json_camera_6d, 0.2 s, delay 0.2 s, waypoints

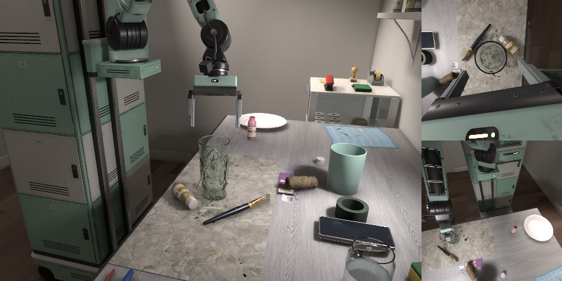R 10 -47 846, -2 100 4, -100 -2 8, 110. Camera 472, 0 -93 -36
{"arm": {"position": [0.010, -0.047, 0.846], "rotation": [-0.076, 0.043, -0.996, -0.997, -0.024, 0.076], "gripper": 0.110}}

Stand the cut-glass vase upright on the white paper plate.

{"arm": {"position": [0.009, 0.009, 0.843], "rotation": [-0.074, 0.038, -0.997, -0.997, -0.030, 0.073], "gripper": 0.110}}
